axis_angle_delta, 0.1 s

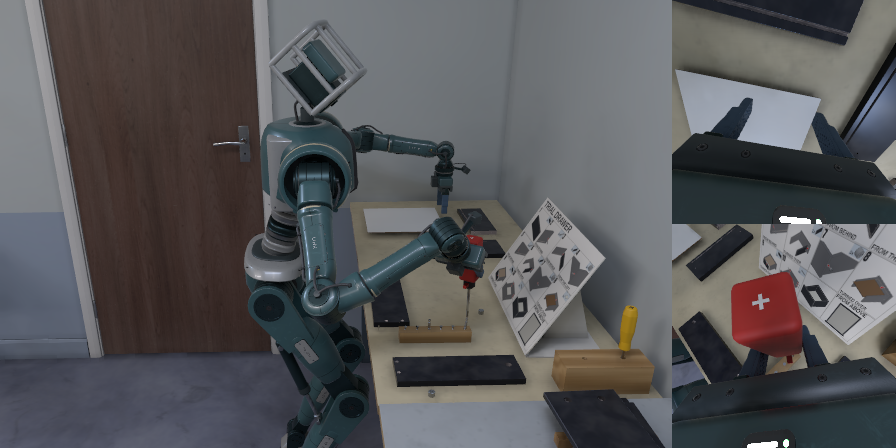R 422 -316 195, 42 58 -69, 82 -57 2, 42. L 501 446 86, 0 -1 -100, -1 -100 1, 84. Base. Camera 79 -1618 829, 1 93 -36, 100 -2 -1

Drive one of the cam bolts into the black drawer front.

right position: 0.0 0.0 -0.9; rotation: -0.54 0.84 0.05 1.0; gripper: 3.2
left position: 0.1 0.0 0.0; rotation: 0.57 0.82 -0.05 0.1
base: 0.0 0.0 0.0
